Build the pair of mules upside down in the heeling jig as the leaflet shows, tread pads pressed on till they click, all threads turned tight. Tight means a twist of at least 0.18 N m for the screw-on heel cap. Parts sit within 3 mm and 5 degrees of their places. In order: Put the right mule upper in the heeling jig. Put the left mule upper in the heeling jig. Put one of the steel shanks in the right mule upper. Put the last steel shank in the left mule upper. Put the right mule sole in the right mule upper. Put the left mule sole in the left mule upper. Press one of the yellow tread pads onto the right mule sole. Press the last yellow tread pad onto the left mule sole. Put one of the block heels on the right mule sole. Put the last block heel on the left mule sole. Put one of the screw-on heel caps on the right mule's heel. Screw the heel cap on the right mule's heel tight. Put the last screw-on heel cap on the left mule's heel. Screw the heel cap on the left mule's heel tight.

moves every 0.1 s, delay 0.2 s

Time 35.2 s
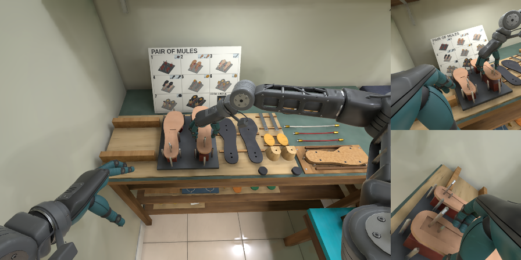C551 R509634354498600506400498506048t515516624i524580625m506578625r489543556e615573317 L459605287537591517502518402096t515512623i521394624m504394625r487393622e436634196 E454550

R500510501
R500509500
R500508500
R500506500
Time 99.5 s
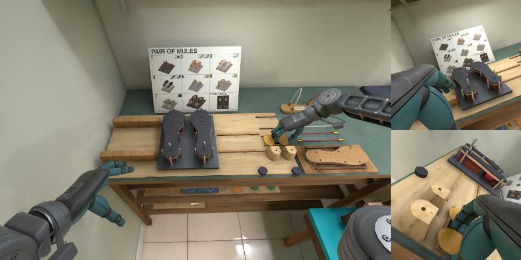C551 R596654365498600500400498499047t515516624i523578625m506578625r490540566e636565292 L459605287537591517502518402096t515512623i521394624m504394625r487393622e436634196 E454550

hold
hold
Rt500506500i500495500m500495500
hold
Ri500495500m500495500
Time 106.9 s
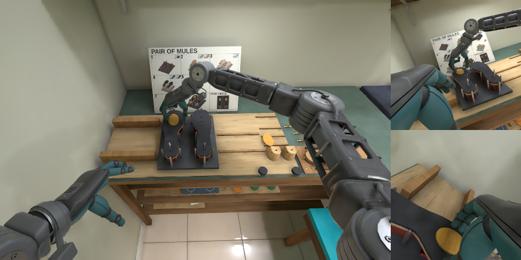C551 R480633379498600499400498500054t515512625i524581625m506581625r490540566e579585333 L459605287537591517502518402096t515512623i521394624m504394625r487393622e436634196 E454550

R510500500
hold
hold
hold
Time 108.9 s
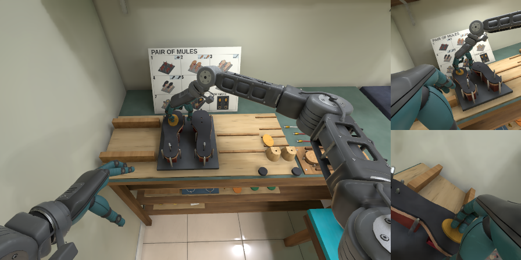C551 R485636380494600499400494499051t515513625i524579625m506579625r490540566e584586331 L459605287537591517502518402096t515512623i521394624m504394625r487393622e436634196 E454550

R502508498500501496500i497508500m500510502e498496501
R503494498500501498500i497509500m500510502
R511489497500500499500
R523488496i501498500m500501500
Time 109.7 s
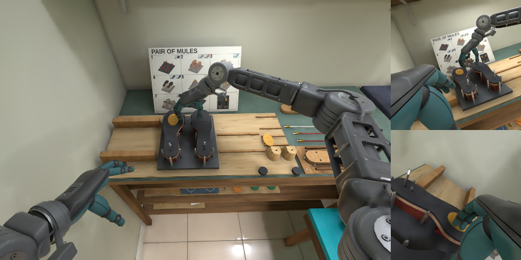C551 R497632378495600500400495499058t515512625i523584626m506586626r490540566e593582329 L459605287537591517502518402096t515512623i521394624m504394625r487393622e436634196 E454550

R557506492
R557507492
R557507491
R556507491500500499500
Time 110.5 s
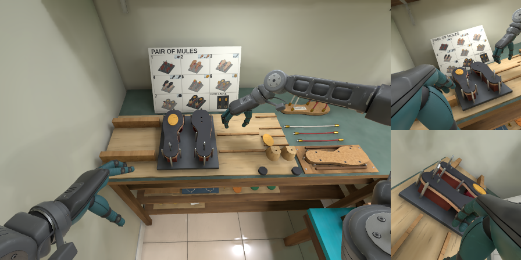C551 R544637370496600501400496499056t515512625i523582626m506582626r490540566e624568309 L459605287537591517502518402096t515512623i521394624m504394625r487393622e436634196 E454550

R555508492500500499500
R552510492
R544512493
R534514495
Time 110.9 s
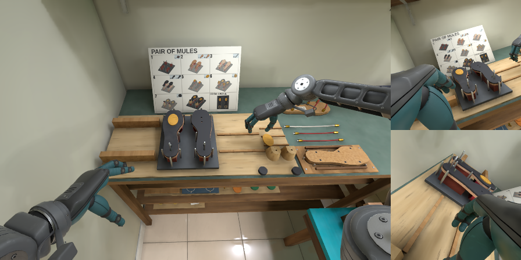C551 R568640366497600501400497499056t515512625i523582626m506582626r490540566e632562298 L459605287537591517502518402096t515512623i521394624m504394625r487393622e436634196 E454550

R520516497
R509515499
R502510500
hold
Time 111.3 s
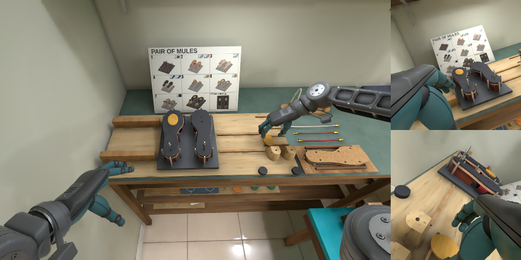C551 R580646364497600500400497499056t515512625i523582626m506582626r490540566e635561293 L459605287537591517502518402096t515512623i521394624m504394625r487393622e436634196 E454550

hold
hold
R497503499500498499500
R496506499500497499500
R496507500
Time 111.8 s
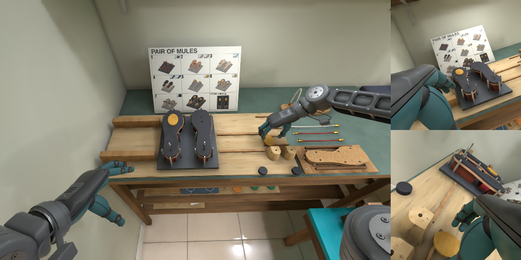C551 R581648364497600500400497499056t515512625i523582626m506582626r490540566e635562293 L459605287537591517502518402096t515512623i521394624m504394625r487393622e436634196 E454550

R499506500500499500500
R500506500
R501507500
R500507500
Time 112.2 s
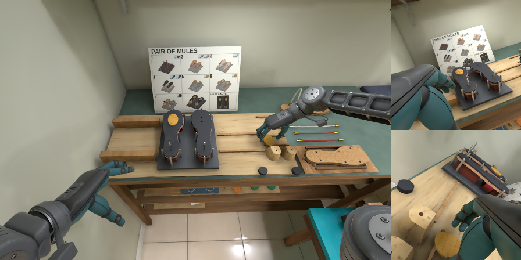C551 R579651364498600500400498496056t515512625i523582626m506582626r490540566e634563295 L459605287537591517502518402096t515512623i521394624m504394625r487393622e436634196 E454550

R500506500
R500504500
R500503500
hold
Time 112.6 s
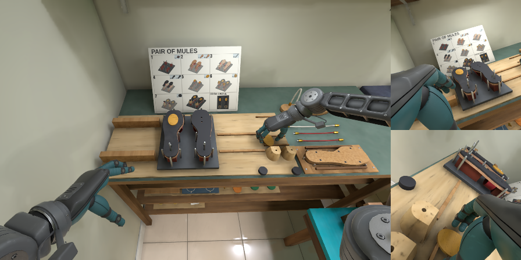C551 R580653364498600500400498496056t515512625i523582626m506582626r490540566e634563296 L459605287537591517502518402096t515512623i521394624m504394625r487393622e436634196 E454550

hold
hold
Rt500503500i500496500m500494500
hold
Rt500503500i500495500m500494500
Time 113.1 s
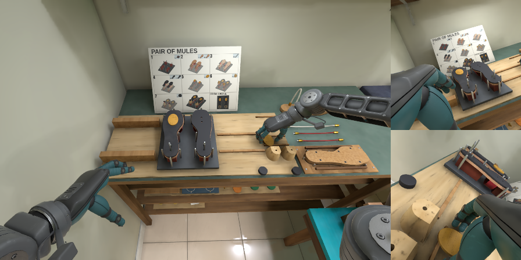C551 R580654364498600500400498496056t515512625i523582626m506582626r490540566e633564296 L459605287537591517502518402096t515512623i521394624m504394625r487393622e436634196 E454550

Rt500504500i500495500m500494500
Ri500494500m500494500
Rt500504500i500494500m500494500
Rt500501500i500494500
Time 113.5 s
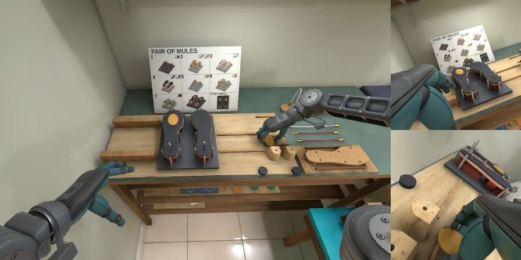C551 R580654364498600500400498496046t515515625i523577626m506575626r490540566e633564296 L459605287537591517502518402096t515512623i521394624m504394625r487393622e436634196 E454550

Rt500500499i500494499m500499499
Rt500502499i500498499m500498499
Rt500508499i500498500m500496499r500500499
Rt501511499i500498500m500495499r500500497
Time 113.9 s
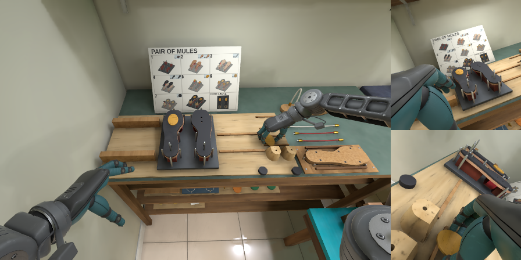C551 R580654364498600500400498496041t515515625i524570626m506571626r490540566e633564296 L459605287537591517502518402096t515512623i521394624m504394625r487393622e436634196 E454550

hold
R500498500i499496499r500500497
R500494500r500500497
R496489501r500500497
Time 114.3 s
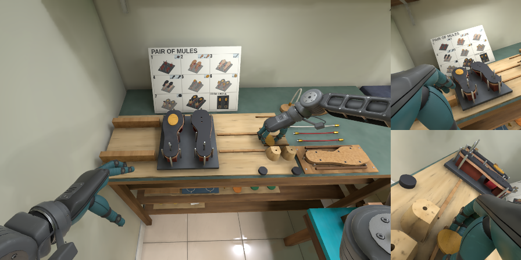C551 R580654364498600500400498496039t515517624i524571626m506571626r490540563e633564296 L459605287537591517502518402096t515512623i521394624m504394625r487393622e436634196 E454550

R489485502
R478483504r500501497
R468483507
R459484509
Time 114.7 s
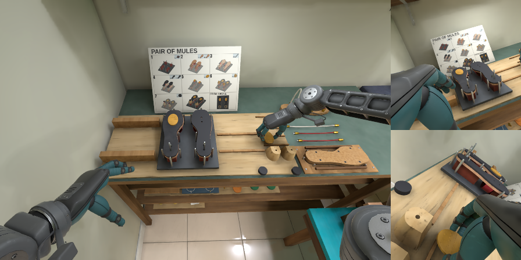C551 R577649365498600500400498496039t515517624i523570626m506571626r490540560e634563296 L459605287537591517502518402096t515512623i521394624m504394625r487393622e436634196 E454550

R454484510500501500500m500495498r500501499
R451485511
R450486511
R450487511
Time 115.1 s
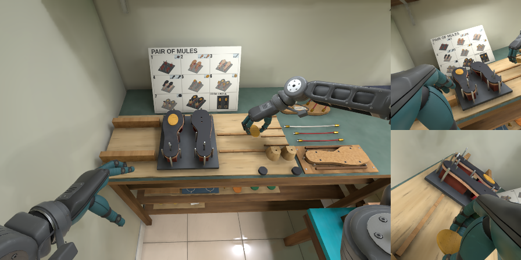C551 R559642368498600500400498497039t515517624i523570626m506570625r490542558e630564301 L459605287537591517502518402096t515512623i521394624m504394625r487393622e436634196 E454550

R450488511500501500500
R450488511
R449487511
R450488511
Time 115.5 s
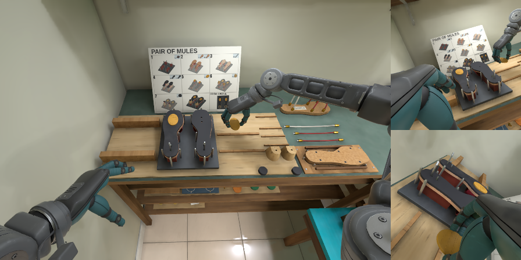C551 R538637373499600499400499498039t516517624i523570626m506570625r490542558e622569311 L459605287537591517502518402096t515512623i521394624m504394625r487393622e436634196 E454550

R452489510
R457492509500501501500
R463495508
R473501506
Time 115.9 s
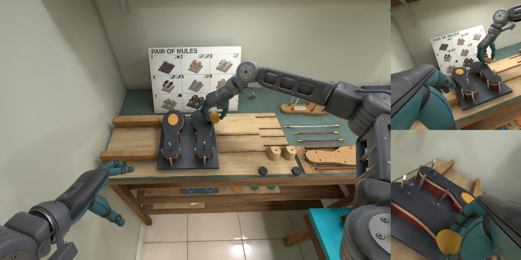C551 R517632378498600499400498498039t516517624i523570626m506570625r490542558e610576321 L459605287537591517502518402096t515512623i521394624m504394625r487393622e436634196 E454550

R485507503t499508499i500497499
R494509501
hold
hold
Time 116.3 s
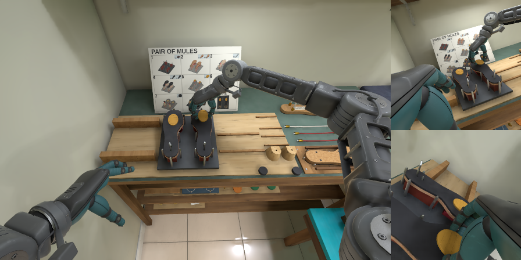C551 R508633380498600499400498499039t515516624i523570625m506570625r490542558e601580326 L459605287537591517502518402096t515512623i521394624m504394625r487393622e436634196 E454550

hold
R499504501501500500500
R499507501502500499500
R499506501
hold
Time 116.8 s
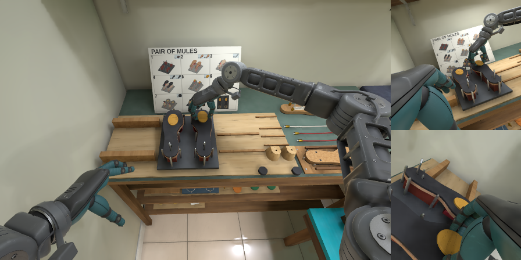C551 R507634380498600500400498499039t515516624i524570625m506570625r490542558e601581326 L459605287537591517502518402096t515512623i521394624m504394625r487393622e436634196 E454550

hold
hold
R500500499500501501500
R500501499t501509499
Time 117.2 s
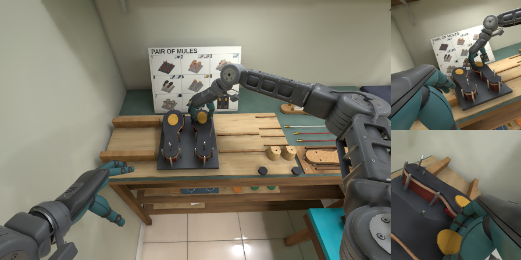C551 R507636380499600501400499498039t515516624i524570625m506570625r490542558e600581327 L459605287537591517502518402096t515512623i521394624m504394625r487393622e436634196 E454550

R501501499500501500500
hold
hold
hold
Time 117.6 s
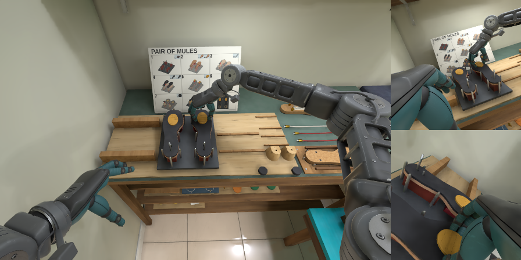C551 R507636380498600501400498500039t515517624i524570625m506570625r490542558e601581326 L459605287537591517502518402096t515512623i521394624m504394625r487393622e436634196 E454550

R499499500500499501500
R498499501500498501500
hold
hold
hold
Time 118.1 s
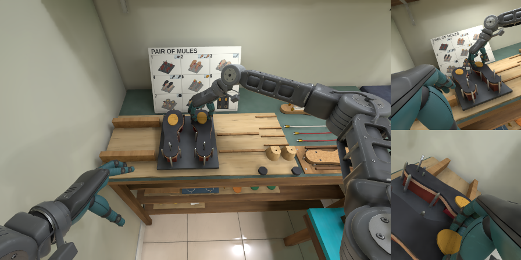C551 R507636380497600501400497498039t515517624i524570625m506570625r490542558e601581326 L459605287537591517502518402096t515512623i521394624m504394625r487393622e436634196 E454550

R501501500499500499500
R500501500
R499502500
R500501500500499499500
hold
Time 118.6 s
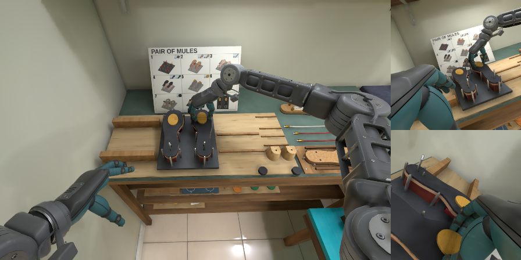C551 R507636380498600500400498498039t515517624i524570625m506570625r490542558e600581327 L459605287537591517502518402096t515512623i521394624m504394625r487393622e436634196 E454550

R500500500500500500500
hold
hold
hold
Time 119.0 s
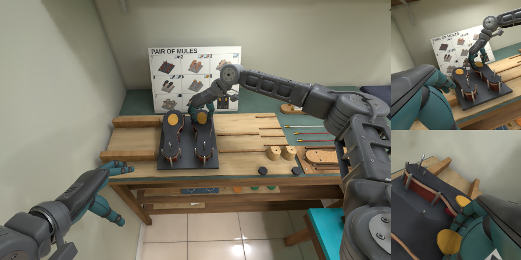C551 R507636380499600500400499498039t515517624i524570625m506570625r490542558e600582327 L459605287537591517502518402096t515512623i521394624m504394625r487393622e436634196 E454550

Rt500504500i500498500m500497499
Rt500499500i500499500m500499500
R500501500t500498500i500502500m500502500
Rt500496500i500505500m500505500
Rt500494500i500510500m500511500r500499502
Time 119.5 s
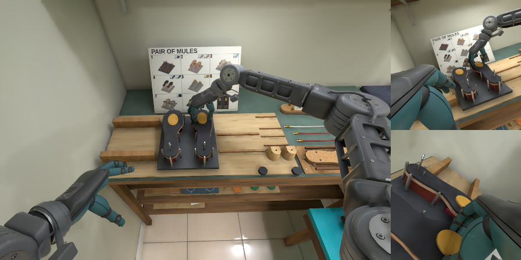C551 R507636380499600500400499498041t515515625i524570625m506571625r490542558e600582327 L459605287537591517502518402096t515512623i521394624m504394625r487393622e436634196 E454550

Rm500509500r500499505
Rm500505500r500499506
Rr500499505
R500500500r500500503
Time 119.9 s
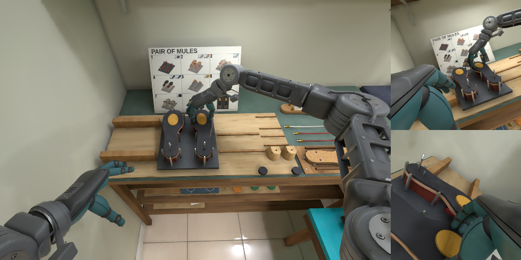C551 R507637380499600500400499498055t515510625i524580625m506581625r490541561e600582327 L459605287537591517502518402096t515512623i521394624m504394625r487393622e436634196 E454550

Rr500500502
R500499500t500503500i500499500m500499500
Rt500509500i500497500m500497500r500500499
R500497500m500496499r500500497
R500495500t500501500i500501500m500501500r500500501
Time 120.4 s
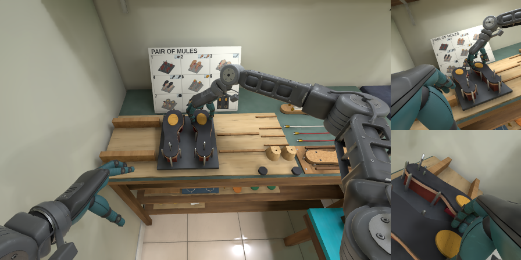C551 R507636380499600500400499498056t515509625i524580625m506581625r490540565e600582327 L459605287537591517502518402096t515512623i521394624m504394625r487393622e436634196 E454550

R503492500
R507492500
R513494500
R518497500
